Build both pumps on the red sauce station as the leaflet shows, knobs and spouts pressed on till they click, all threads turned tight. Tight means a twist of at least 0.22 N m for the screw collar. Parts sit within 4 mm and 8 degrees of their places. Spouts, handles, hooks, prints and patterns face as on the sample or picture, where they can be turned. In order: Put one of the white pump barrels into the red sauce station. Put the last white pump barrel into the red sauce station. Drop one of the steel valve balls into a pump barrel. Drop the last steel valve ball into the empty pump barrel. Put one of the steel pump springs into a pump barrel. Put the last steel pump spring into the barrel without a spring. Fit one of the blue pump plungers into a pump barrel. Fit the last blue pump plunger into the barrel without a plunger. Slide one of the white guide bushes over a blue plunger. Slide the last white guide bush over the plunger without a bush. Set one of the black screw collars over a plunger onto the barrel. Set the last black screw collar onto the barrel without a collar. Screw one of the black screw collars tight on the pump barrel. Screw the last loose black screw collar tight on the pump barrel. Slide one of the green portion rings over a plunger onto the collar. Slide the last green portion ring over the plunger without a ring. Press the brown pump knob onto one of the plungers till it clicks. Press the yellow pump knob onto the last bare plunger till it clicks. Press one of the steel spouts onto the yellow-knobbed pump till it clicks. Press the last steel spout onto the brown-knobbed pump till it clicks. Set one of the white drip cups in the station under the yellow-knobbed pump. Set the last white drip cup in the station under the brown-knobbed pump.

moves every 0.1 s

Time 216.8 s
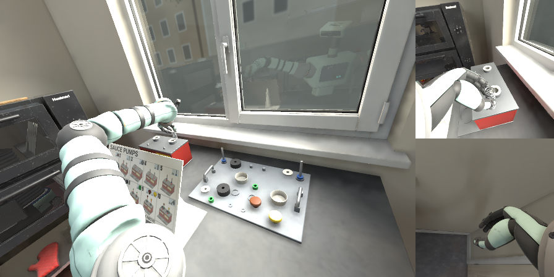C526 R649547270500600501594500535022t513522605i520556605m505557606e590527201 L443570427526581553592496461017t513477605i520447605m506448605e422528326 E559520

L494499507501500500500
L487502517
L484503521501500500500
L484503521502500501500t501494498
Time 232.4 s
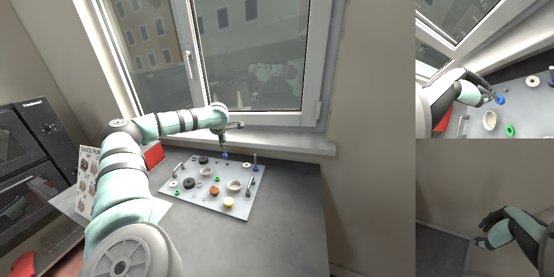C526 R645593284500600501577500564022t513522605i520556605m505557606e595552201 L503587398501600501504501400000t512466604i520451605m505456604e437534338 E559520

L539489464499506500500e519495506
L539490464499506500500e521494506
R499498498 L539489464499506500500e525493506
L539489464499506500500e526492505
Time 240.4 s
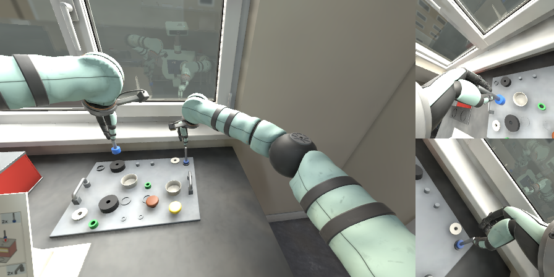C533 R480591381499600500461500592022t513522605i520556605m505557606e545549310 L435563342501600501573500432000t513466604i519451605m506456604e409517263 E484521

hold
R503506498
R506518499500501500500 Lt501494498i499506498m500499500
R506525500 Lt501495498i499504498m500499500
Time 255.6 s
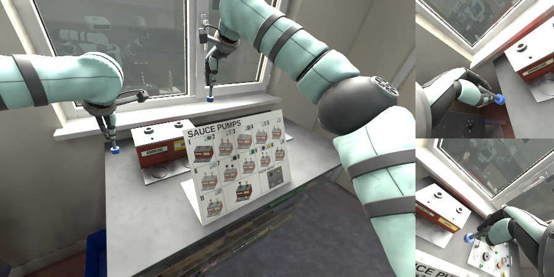C533 R503532375499600500469500595002t513533604i520547605m505546605e558520300 L435563342501600500573500432000t513466604i520451606m505456605e410517260 E484521

Lt501498499m500499500 B552507507
Lt501499499i499503499 B549506507
B543505506
Lt500498500m500499501 B536505505
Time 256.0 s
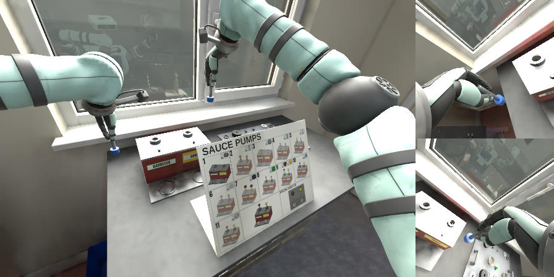C533 R503532375499600500469500595002t513533604i520547605m505546605e558520301 L435563342501600500573500432001t513467604i520451606m505455604e410517260 E484521

Lt500495499i499505498 B529504504
Lt501491497i499507497m500502499 B522502503
Lt501494498i499505498m500501499 B514501502
Lt501496499i499504499 B506501501
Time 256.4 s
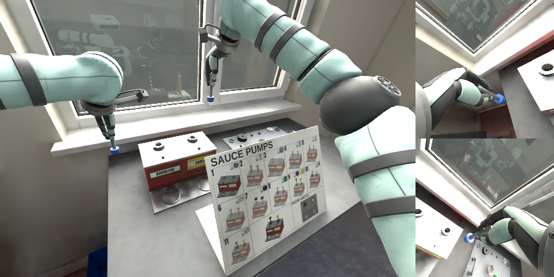C533 R504531375499600500469500595002t513533604i520547605m505546605e557519303 L435563341501600500573500432000t513466604i520451605m505456604e409516262 E484521

Lt501498499m500499500
Li499504499
Li499503499m501499501
Li499505498
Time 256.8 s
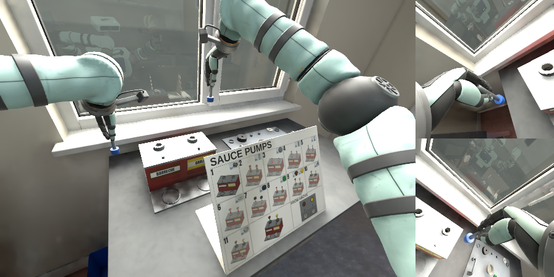C533 R503531375499600500469500595002t513533604i520547605m505546605e556520304 L435563342500600501573500432001t513467604i520451606m505455604e408517264 E484521

Lt501493498i499507498m500502500
Lt501492497i499507497m500502499
Lt501492498
Lt501494498i499505498
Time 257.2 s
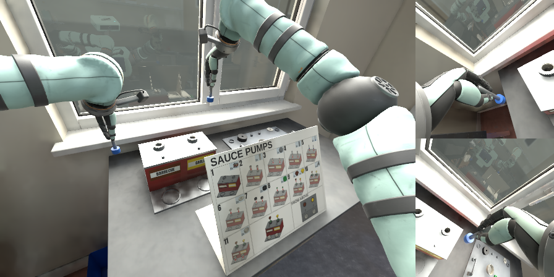C533 R503532375499600500469500595002t513533604i520547605m505546605e556520304 L435563342501600500573500432000t513466604i520451605m505456604e408517263 E484521

Lt501495499m499500500
L501498500m500499500
L508499508500502500500t501496499i498504499
L517498518501503500500t501497499
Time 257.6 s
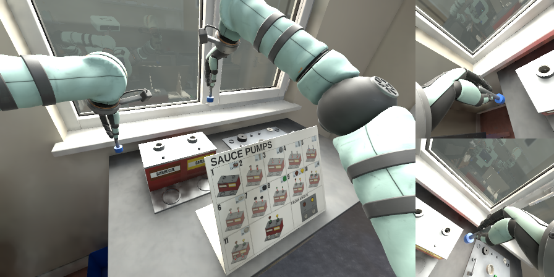C533 R503531376499600500469500595002t513533604i520547605m505546605e556520304 L437563345501600500572500431001t513466604i520451605m505455604e410518265 E484521

L526498528502505501500t501498499i499503499
L533498535503508501500m500499501
L536500538503509501500t500498500
L534504537503508501500t500496499i499506498m500501500
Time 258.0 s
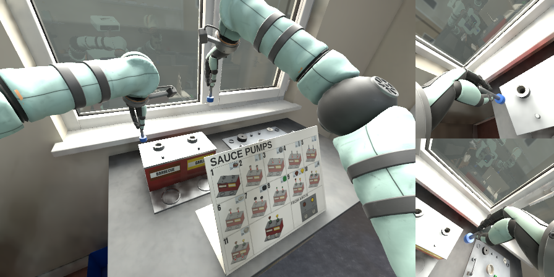C533 R503532375499600500469500595002t513533604i520547605m505546605e556520304 L449563359500600502565502424001t513467604i520451605m505455605e427524274 E484521

L526510528503506501500t501493498m500502499
L517514517503504501500t501495498i499505498m500501499
L508509507t501497499i499503499m500499500
Lt501498499
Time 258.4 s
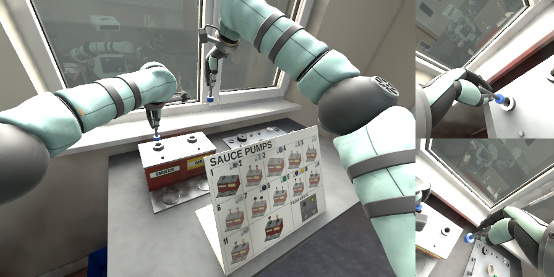C533 R503532375499600500469500595002t513533604i520547605m505546605e556520303 L458568368499600505560505420001t513467604i520451605m505455604e441532278 E484521

hold
Lt501496499i499505498m500501500
L499499498t501493498i498507498
Lt501491497m500503499
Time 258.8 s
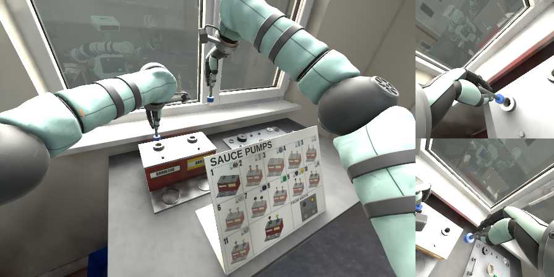C533 R503531375499600500469500595002t513533604i520547605m505546605e556520304 L458568368499600505560505420000t513466604i520451605m505456604e441532278 E484521

L500500497m500502499
L500504497500501498500t501494498i499505498m500501500
L500507497500501497500t501496499i499504498m500499500
L500509497t501498500i500504499m500499501
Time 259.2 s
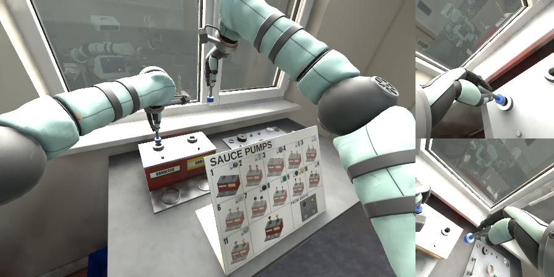C533 R503531375499600500469500595002t513533604i520547605m505546605e556520304 L458571368501600505560503420001t513466604i520451605m505456604e440533278 E484521

L500511497i500503499
L500514497t500498499m500499500
L499515497t500498499
L499515497
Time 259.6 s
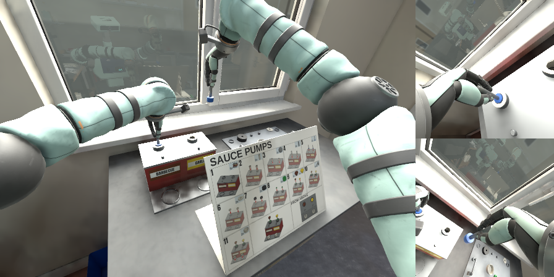C533 R503531375499600500469500595002t513533604i520547605m505546605e556520304 L458577368501600505560504420001t513467604i521451605m505455604e438535279 E484521

L499513498
L499507499t501495498i499505498m500501500
Lt500497499i499503499
Lt500499500i499500500m500501500
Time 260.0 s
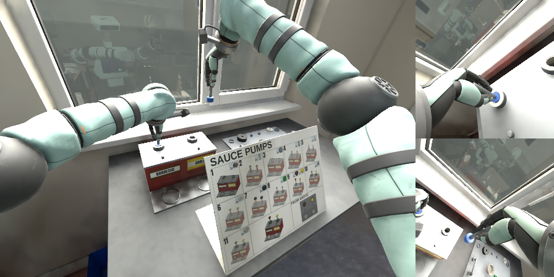C533 R503532375499600500469500595002t513533604i520547605m505546605e556520304 L458580368501600505560503420001t513467604i520452605m505456604e437537279 E484521

Lt500501500i500499500m500499500
Lt500502500i500498500m500497500
Lt500503500i500497500m500496500
Lt500503500i500497500m500496500
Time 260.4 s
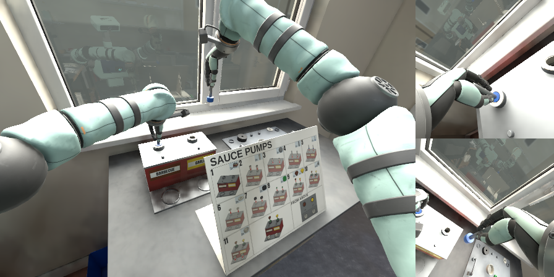C533 R503532375499600500469500595002t513533604i520547605m505546605e556520304 L458580368501600505560503420006t512469604i520449605m505453604e437537279 E484521

Lt500507500i500494500m500492501
Li500496500
Li500499500
hold
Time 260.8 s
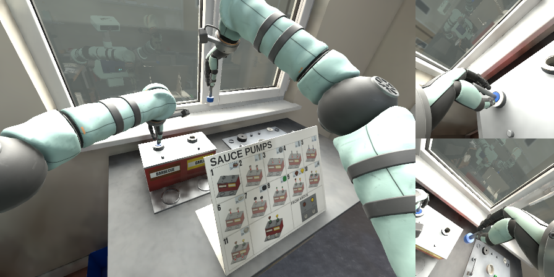C533 R503531375499600500469500595002t513533604i520547605m505546605e556520304 L458580368501600505560503420017t512475604i520445605m505446605e437537279 E484521

hold
hold
hold
hold
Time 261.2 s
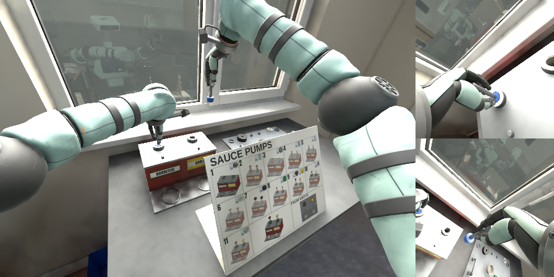C533 R503531375499600500469500595002t513533604i520547605m505546605e556520304 L458580368501600505560503420017t512476604i520446605m505446605e437537279 E484521

L499499497
hold
hold
L499498497
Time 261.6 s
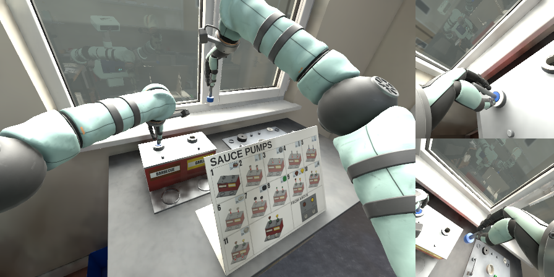C533 R503531375499600500469500595002t513533604i520547605m505546605e556520304 L458580368501600505560503420017t512476604i520446605m505446605e437537279 E484521

hold
hold
L499486498e504508502
L499474498
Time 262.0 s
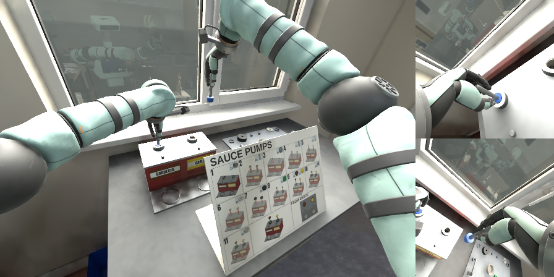C533 R503532375499600500469500595002t513533604i520547605m505546605e556520304 L458577368502600505560503420017t512476604i520446605m505446605e437538279 E484521

L499471497
L500471498
L500477499498500501500
L499485501496500501500
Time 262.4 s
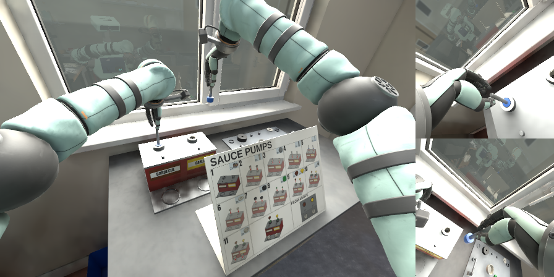C533 R503532375499600500469500595002t513533604i520547605m505546605e556520304 L458566369501600503560502420017t512476604i520446605m505446605e443534279 E484521

L499490500497500500500t500497500i500503500m501503500e558505496
L499495496t500495500i500504500m501504500e532505497
L499500494500500501500i500504500m500504500e499503501
Lt500496500i500505500m500505500e491502503
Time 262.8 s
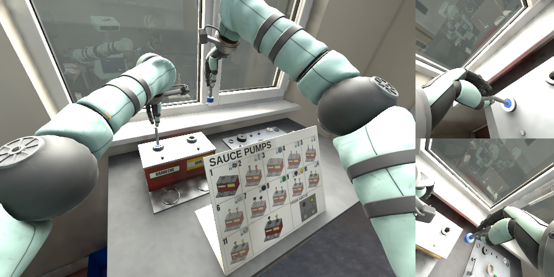C533 R503532376499600500469500595002t513533604i520547605m505546605e556520304 L457565369501600500560500420009t512471604i520450605m505450605e455535278 E484521

Lt500496500i500505500m500505500
L498499495500499500500t500496500i500505500m500505500
L500499495t500496500i499505500m500505500
Lt500496500i499505500m500505500
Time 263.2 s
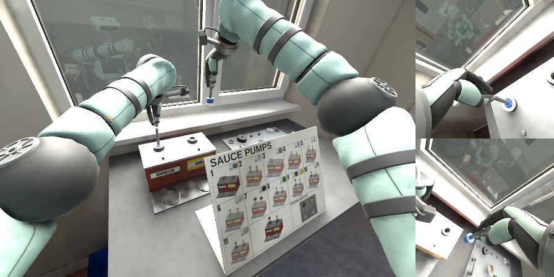C533 R503532376499600500469500595002t513533604i520547605m505546605e556520304 L458565369501600500560500420000t513467604i520455606m506456605e455535278 E484521

Lt500496500
Lt500498499i500502499m500501499
Lt501492497i499505498m499504498
Lt501494498i499503499m499503499
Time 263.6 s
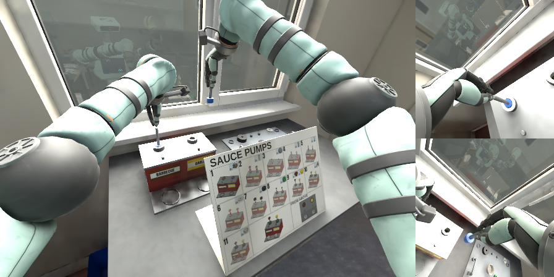C533 R503532376499600500469500595002t513533604i520547605m505546605e556520304 L458565369501600500560500420000t513465604i520458605m505458605e456535278 E484521

L498499496t500496499
Li500502499e495501501
Lm500502499
L498499495
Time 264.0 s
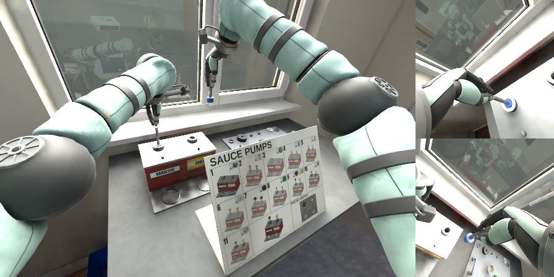C533 R503532376499600500469500595002t513533604i520547605m505546605e556520304 L457565369501600501560500420000t512465604i520458605m505458605e455535278 E484521

hold
L499501495i499502500e493502501
L499505495e486503503
L498507496e486504502
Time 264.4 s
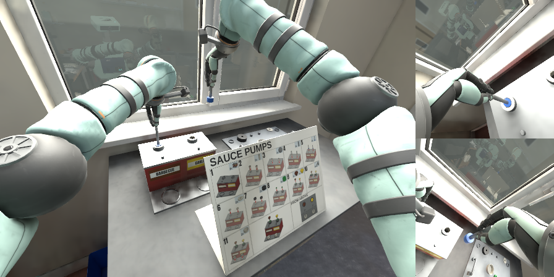C533 R503532375499600500469500595002t513533604i520547605m505546605e556520304 L458566369500600500560500420000t512465604i520458606m505458605e451535278 E484521

L497507496e489504502
L498507496t501495499m500502499
L499507496t502488496i498506498m500506497
L499502496t503481492i497509496m499509495
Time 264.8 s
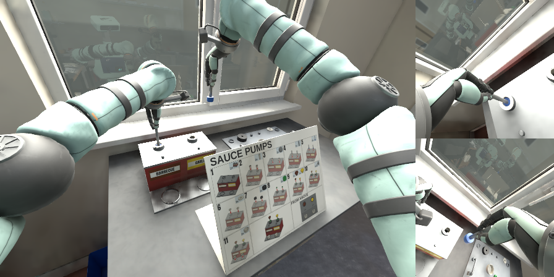C533 R503531375499600500469500595002t513533604i520547605m505546605e556520304 L457569369501600501560500420000t513463604i520458605m505459605e447536279 E484521

L499494497t502483493m499508495
L499492498t502485494i498508497m499507496
Lt503483492i498509496m500508496
Lt503484492
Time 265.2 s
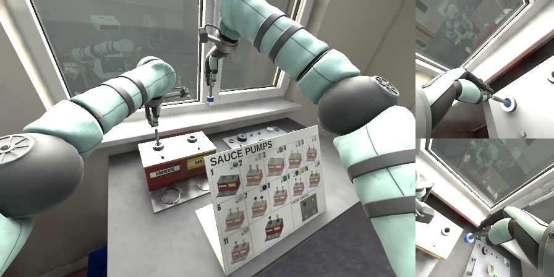C533 R503531375499600500469500595002t513533604i520547605m505546605e556520303 L457567369501600500560500420000t512459603i520459605m503462604e450535278 E484521

Lt502487494i497508496m501506497
Lt503486493i497509496m502505497
hold
L497497495t502489495i497508497m500504497
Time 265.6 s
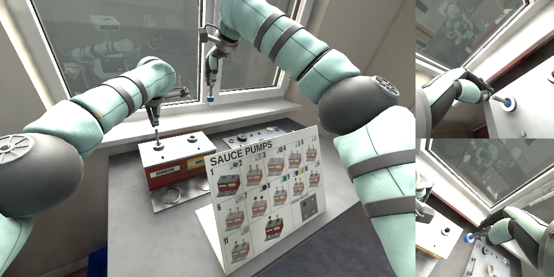C533 R503531375499600500469500595002t513533604i520547605m505546605e556520303 L457566369501600500560500420000t515458602i522459605m506462604e450535278 E484521

L491492492t499497498i497504498m499500499
R497501498500501500500 L484490489t497505501i499500500m500496501
R491507501501503500500 L477497486500498500500t498514502i502491502m501486503
R484516505501506500500 L472505485500495500500t498526502i503477503m500476504
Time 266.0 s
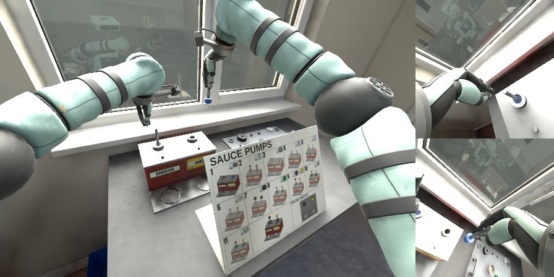C533 R502533376499600500471499596002t513533604i520547605m505546605e555520304 L451564366500600501561501421000t514461603i521457606m505461603e436533278 E484521

R479526509501510500500 L469510485500490499500t498533501i502471501m501468503
R477533510502512500500 L467514484500486499500t499525500i500477500m499476500
R478538509503513500500 L462517482499485500500i498486497
R482541507503513500500 L457520480499485500500i498494498e469505491
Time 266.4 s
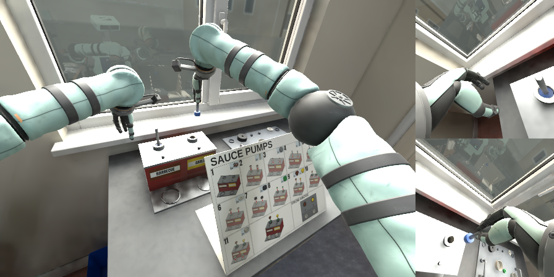C533 R492550381499600503491497600002t513533604i520547605m505546605e547526306 L434572359501600501577500436050t512492604i522430607m505429605e421534275 E484521

R486541504502512501500 L456521479500486500500m500499500
R491539501502511501500 L459519480500488500500t501500501i499500499m501500500
R496531500502509500500 L467515484499490500500
R499521499501506500500 L478510489499493500500
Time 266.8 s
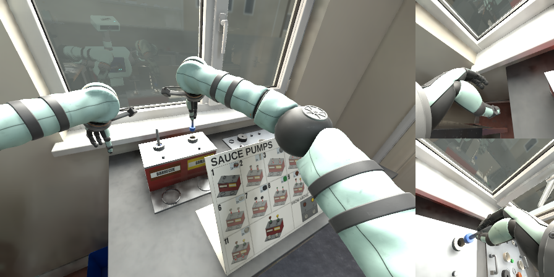C533 R488565383500600506505494600002t513533604i520547605m505546605e544534308 L419580353501600501586500449052t512493605i520429605m505429605e408536270 E484521

R501510498 L490504494
R502501498
hold
hold
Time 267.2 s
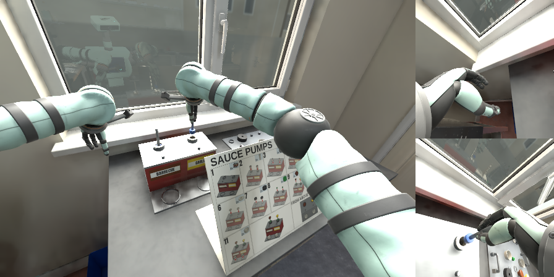C533 R488568383500600506507494600002t513533604i520547605m505546605e543535308 L416582351501600501587500451051t512493605i520429605m506429605e406536269 E484521

hold
hold
L501498499
L502498500
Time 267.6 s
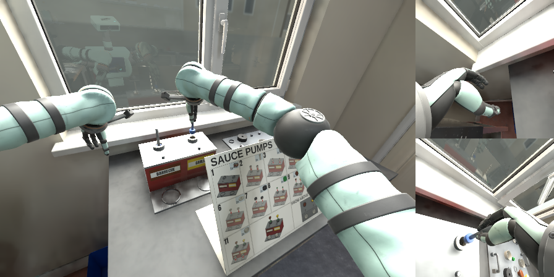C533 R488568383500600506507494600002t513533604i520547605m505546605e543535308 L416582352501600501587500451051t512493605i520429605m506429605e406536270 E484521

L502498500
hold
hold
R501499498
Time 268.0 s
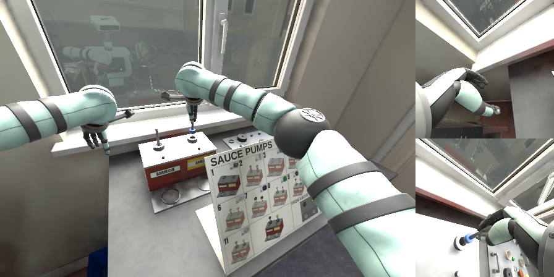C533 R488568383500600506507494600002t513533604i520547605m505546605e543535308 L416582352501600501587500451051t512493605i520429605m506429605e407536270 E484521

R500503497501500499500
R499507497502500498500
R499510497
R500512498
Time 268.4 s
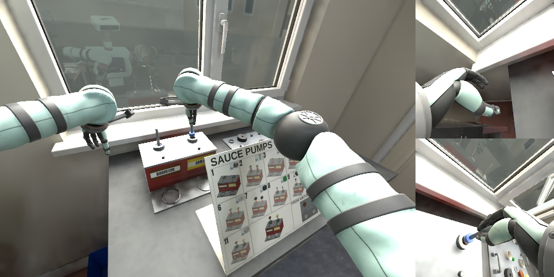C533 R488572383501600507507493599002t513533604i520547605m505546605e544536308 L416582352501600501587500451051t512493605i520429605m506429605e407536270 E484521

R501514498
R501516498e499507501
R501518498
R501518498
